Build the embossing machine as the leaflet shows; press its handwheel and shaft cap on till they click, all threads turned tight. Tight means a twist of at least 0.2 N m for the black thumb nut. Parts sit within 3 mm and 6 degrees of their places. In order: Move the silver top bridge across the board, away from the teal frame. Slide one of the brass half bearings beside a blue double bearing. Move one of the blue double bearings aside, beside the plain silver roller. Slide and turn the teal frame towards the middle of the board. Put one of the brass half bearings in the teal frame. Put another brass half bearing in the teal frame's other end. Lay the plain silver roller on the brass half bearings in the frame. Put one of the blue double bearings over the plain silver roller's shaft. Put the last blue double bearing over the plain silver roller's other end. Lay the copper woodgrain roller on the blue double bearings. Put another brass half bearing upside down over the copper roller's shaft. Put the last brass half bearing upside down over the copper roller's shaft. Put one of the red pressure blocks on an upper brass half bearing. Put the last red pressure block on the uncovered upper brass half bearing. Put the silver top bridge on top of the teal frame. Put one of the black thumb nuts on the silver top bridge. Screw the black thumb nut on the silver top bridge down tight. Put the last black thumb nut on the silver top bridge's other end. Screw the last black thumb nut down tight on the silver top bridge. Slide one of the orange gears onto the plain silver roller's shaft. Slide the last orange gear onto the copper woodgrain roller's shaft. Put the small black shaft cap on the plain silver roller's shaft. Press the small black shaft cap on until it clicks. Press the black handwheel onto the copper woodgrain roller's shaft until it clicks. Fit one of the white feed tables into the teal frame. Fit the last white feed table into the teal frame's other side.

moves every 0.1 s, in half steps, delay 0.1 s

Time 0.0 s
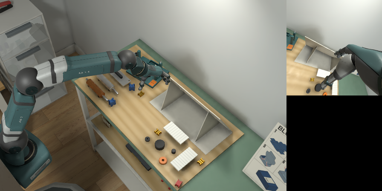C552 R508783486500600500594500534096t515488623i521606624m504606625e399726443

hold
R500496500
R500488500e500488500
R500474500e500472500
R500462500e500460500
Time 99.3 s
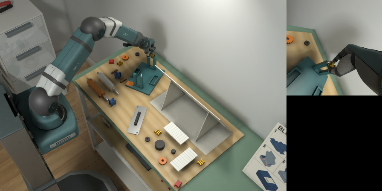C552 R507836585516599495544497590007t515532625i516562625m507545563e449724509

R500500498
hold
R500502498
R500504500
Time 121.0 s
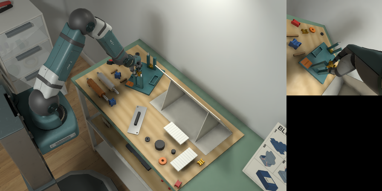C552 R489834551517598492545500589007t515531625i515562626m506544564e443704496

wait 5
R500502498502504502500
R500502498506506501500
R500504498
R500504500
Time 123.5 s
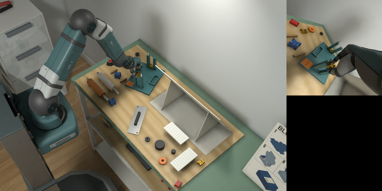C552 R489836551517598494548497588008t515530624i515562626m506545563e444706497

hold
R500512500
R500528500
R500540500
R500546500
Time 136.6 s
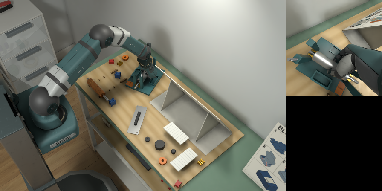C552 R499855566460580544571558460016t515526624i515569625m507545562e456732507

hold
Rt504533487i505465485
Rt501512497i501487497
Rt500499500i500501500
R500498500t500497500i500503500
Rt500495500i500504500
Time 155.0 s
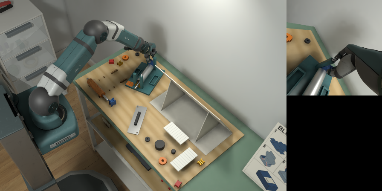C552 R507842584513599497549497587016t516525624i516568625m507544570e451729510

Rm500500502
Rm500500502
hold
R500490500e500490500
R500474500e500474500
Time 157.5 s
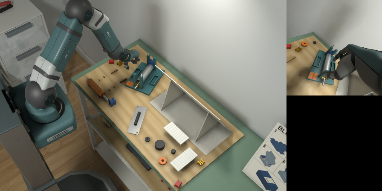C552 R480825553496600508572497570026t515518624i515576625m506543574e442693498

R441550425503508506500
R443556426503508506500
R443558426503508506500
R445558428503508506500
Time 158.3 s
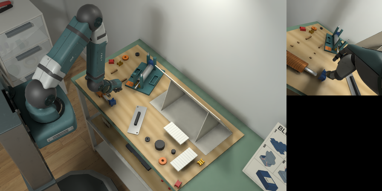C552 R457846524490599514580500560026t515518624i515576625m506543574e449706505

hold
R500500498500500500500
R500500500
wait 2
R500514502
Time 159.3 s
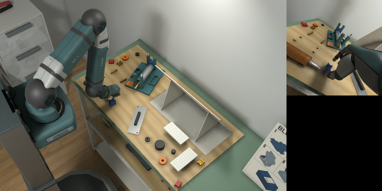C552 R455853522489598514580500560026t515518624i515576625m506543574e452715509

R498526500500500500500
R500514500
hold
hold
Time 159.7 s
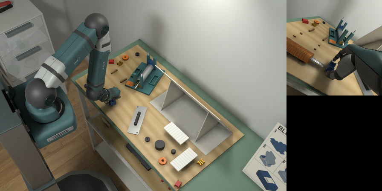C552 R455858523489598514580500560026t515518624i515576625m506543574e453721511

Rt500505500i500496500
hold
Rt500505500i500496500
Rt500504500i500496500
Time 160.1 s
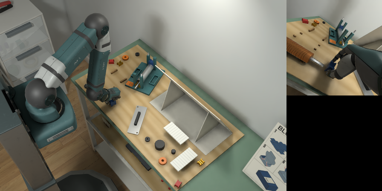C552 R455858522489598514580500560021t515522624i516572625m506543574e453721511

Rt500503500i500496500
Rt500503500i500496500
Rt500503500i500496500
Rt499503500i499496500
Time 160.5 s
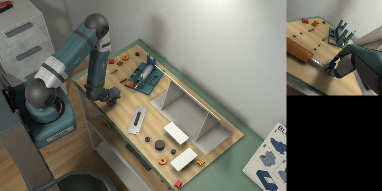C552 R455858522489598514580500560015t516526624i516568625m506543574e453721511

Rt499504500i499496500
Rt500504500i500496500
Rt500499500i500499500
Rt500501499i500497499m500500499
Rm500500498
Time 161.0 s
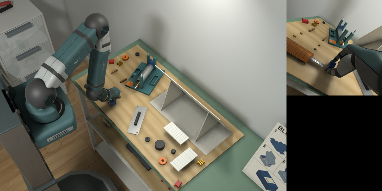C552 R455858522489598514580500560011t515528624i515565626m506543574e453721511

Rt500504499m500500497
hold
hold
R500500498507512505500t501503500m500500499
R502502498516524510500
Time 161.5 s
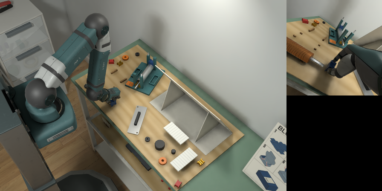C552 R455858523489598515581500559010t515528624i515564625m506543571e453721511

R501502496520528511500
R501502496520528511500
R499502494522528511500
R499502494522528511500
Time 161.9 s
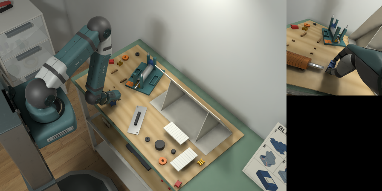C552 R455858522486594531591500542010t515529624i515565625m506544571e455725511

R499504494524526508500
R501504496526524508500
R499504496528524508500
R499504494529522505500
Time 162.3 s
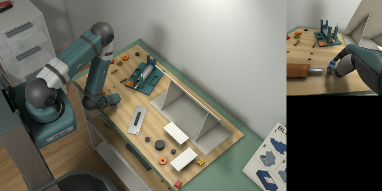C552 R455859522488586550597500524010t515529624i515565625m506544571e457732512

R499504494529522505500
R499504494531520505500
R499506496533518503500
R499506496531516503500
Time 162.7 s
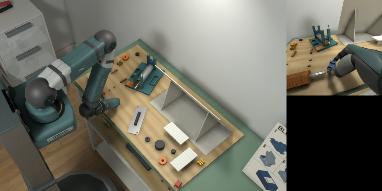C552 R455859522494572569600500509011t515529624i515565625m506544570e458744512

R499504496518510501500
hold
R500500500502500500500
hold
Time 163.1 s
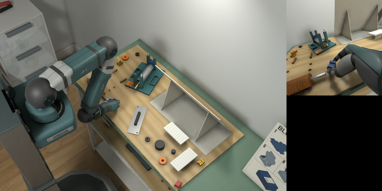C552 R455859522497564577600500503011t516529624i515565625m506544570e459752512

Rt499503499i501497499
Rt499502500i500497500
Rt500501500i500499500
Rt501499500i500501500
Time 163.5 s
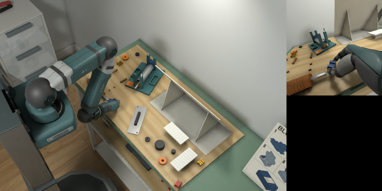C552 R455859522497564577600500503011t515528624i515565625m506544570e459752512

Rt500497500i500503500
Rt500495500i500505500
hold
Rm500500502
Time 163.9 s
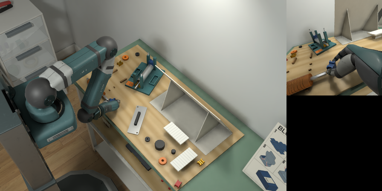C552 R455859522497564577600500503017t515525625i515569625m506544570e459752512

hold
Rm500500502
R500492500498500500500m500500502
R500482500496498499500m500500502
R500478500491496497500
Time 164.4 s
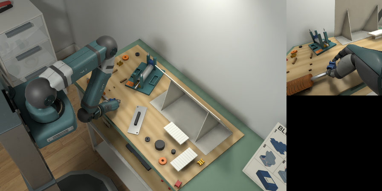C552 R455858522497564577600500504019t515523625i515570625m506543573e459752512

R500480502488492498500
R501484504479488497500
R501488504475484496500
R501492504471482495500
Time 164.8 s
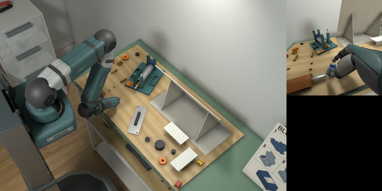C552 R455854522494573568599499510019t515523625i515570625m506543574e458743512

R501494504471480495500
R501494506471478495500
R501496506471478495500
R501496504472476492500
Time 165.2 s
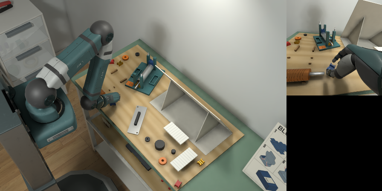C552 R455854522488586550597498525019t515523625i515570625m506543574e457731511

R499496504474474492500
R499498504474474490500
R499498504476472490500
R499498506478472489500
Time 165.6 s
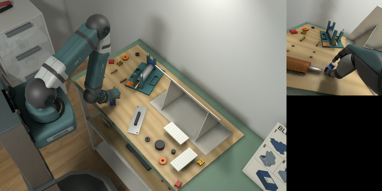C552 R455854522487594530590499543019t515523625i515570625m506543574e454722510

R499498506480472489500
R499498504482470487500
R499498504484470487500
R497500505484470487500
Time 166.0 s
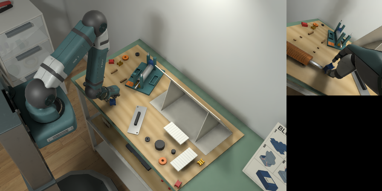C552 R454853522491599514579499562019t515523625i515570625m506543574e452717509

R496500503484470487500
R496500503485470484500
R496500503487470484500
R494500503487470484500
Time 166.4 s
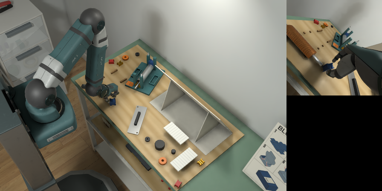C552 R454854523500600501563499577019t515523625i515570625m506543574e450714510

R494500503489470484500
R494500501489470482500
R494500501491470481500
R494500501491470481500
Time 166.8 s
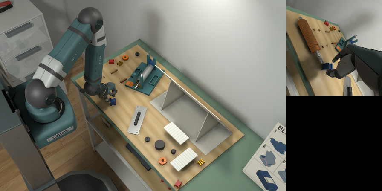C552 R454853523513599494545499590019t515523625i515570625m506543574e448714511

R496500501492470479500
R496500499494470479500
R494502499494472479500
R494502499496472476500
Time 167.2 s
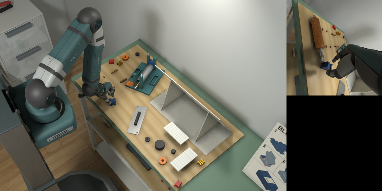C552 R453853523529595494524499597019t515523625i515570625m506543574e447716513

R494502499496472476500
R496502499498474476500
R495502497498476476500
R495502497499480480500
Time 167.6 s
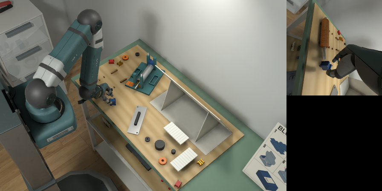C552 R453854523546589499504499600019t515523625i515570625m506543574e446720516

R496502499499484484500
R498502500500492490500
hold
R500500500500500500500
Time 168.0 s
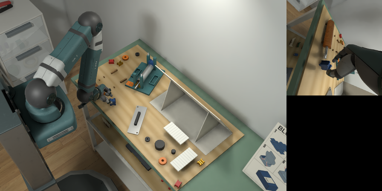C552 R453854523554584503495500600019t515523625i515570625m506543574e445724518

hold
hold
R500504500
R502512500500500498500
R502516502500498498500
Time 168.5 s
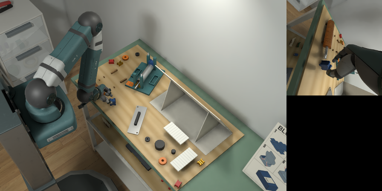C552 R453854523554584503495500600019t515523625i515570625m506543574e445725518

R500518502
R500516502
R500514500500498498500
hold
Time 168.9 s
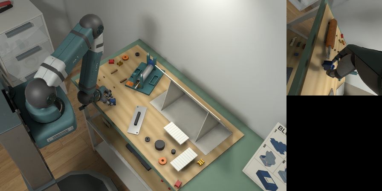C552 R453857523555583503494500600019t515523625i515570625m506543574e446728519

R500504500
hold
Rt500506500i500495500
hold
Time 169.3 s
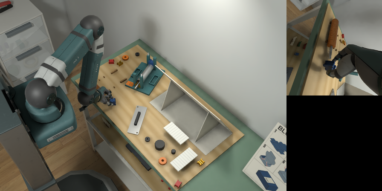C552 R453859523556583504493500600019t515523625i515570625m506543574e446730519

Rt500505500i500494500
Rt500505500i500494500
Ri500494500
Rt499505500i500496500
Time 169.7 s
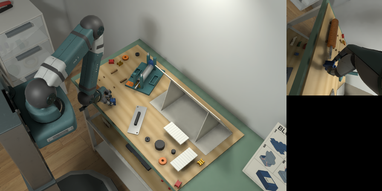C552 R453859523556583504493500600009t516529625i515564626m506543574e446730519

Rt500502499i501496499m500500499
Rm500500498
Rm500500497
Ri500498499
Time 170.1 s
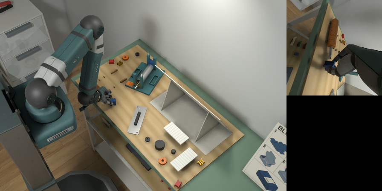C552 R453859523556583504493500600008t515529625i516562626m506543573e446730519

hold
hold
hold
R502498500500510510500
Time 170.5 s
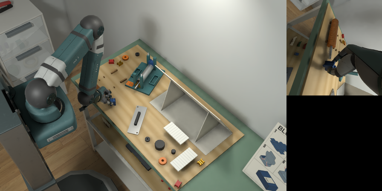C552 R453859523556583504493500600008t515529624i516562625m506543571e446730519

R504498501500520522500
R504498501500524526500
R504498501502524524500
R504498501502526524500
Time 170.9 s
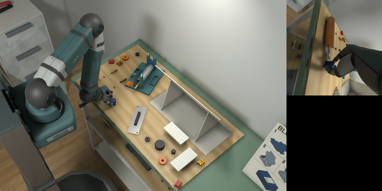C552 R453859523545589498504500600008t515529624i515562625m506543571e447726517

R505498503504526524500
R504498501504526522500
R504498499506526521500
R504500499505528519500
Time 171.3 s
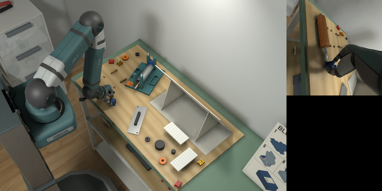C552 R453859523529595493523500597008t515529624i515562625m506543571e447721515

R504500499505526517500
R504500499504516512500
hold
R500500500
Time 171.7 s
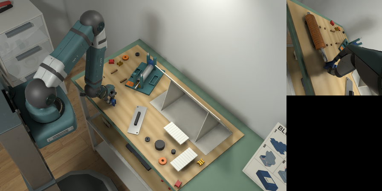C552 R454859523516598493539500592008t515529624i515562625m506543571e448720514

R500500500500500500500
Rt501505499i500497499m500500499
Rt502510498i501492498m500500498
Rt502515496i502487496m500500497
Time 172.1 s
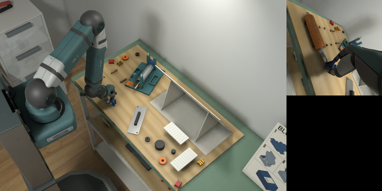C552 R454859523516599493540500592008t515530624i515562625m506543571e448720514

Rt502516495i503485495m500500497
Ri503484495m500500497
Rm500500497
Rm500500497
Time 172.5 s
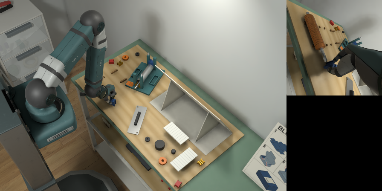C552 R454859523516599493540500592006t516532624i516562625m507544567e448720514

R500498500m500500497
R500486500
R505472503
R514460512500502500500m500501499
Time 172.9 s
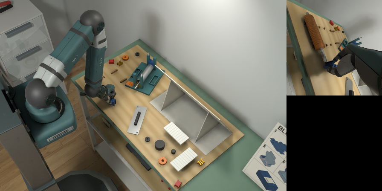C552 R454858523516599493540500592006t516532624i516562626m507544564e448719513

R528452522
R544446535500504500500
R556442545500506500500
R563440550500506500500
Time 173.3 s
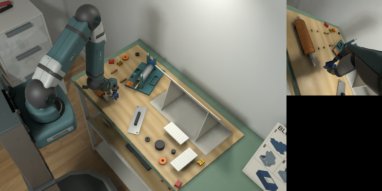C552 R459848528516598493541500591007t516532624i516562626m507545563e446707508

R568440554500506500500
R570440555500506500500
R570440555500504500500
R568444554500504500500
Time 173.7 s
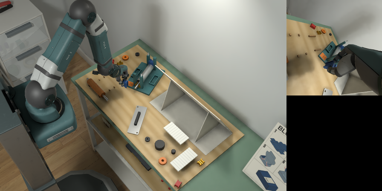C552 R473836539515599492545500589007t516532624i516562626m507545563e444697501

R561450549
R549462538500502500500
R535478527
R519494515
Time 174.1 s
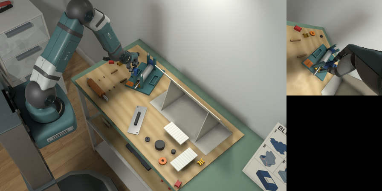C552 R486825549515599491547501588007t516532624i516562626m507545563e443693497

R507502505
R502504502502500500500
hold
hold
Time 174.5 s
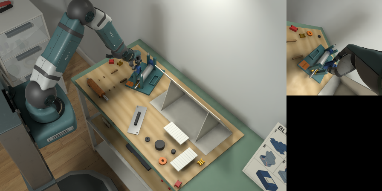C552 R488825551515599492548500588007t516532624i516562626m507545563e444694498

R500500498500500500500
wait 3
R502504498502502500500
R502510498
R501514496504502497500
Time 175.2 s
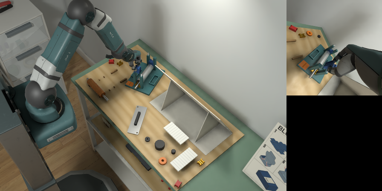C552 R488825551515599492548500588007t516532624i516562626m507545563e444694498

R502518498
R502518498
R502518498
R500510500502500500500
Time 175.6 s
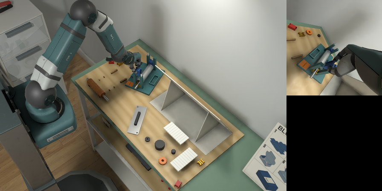C552 R489829550516599494549498587007t516532624i516562626m507545563e445697499

R500506500
R500504500
R502502502500500500500
R500502500
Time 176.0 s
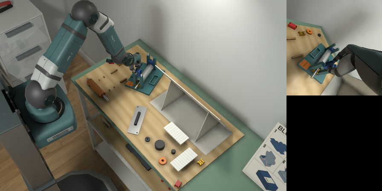C552 R489830550516599494549497587007t516532624i516562626m507545563e446698500

R497500496
R497500496
R500500500
hold
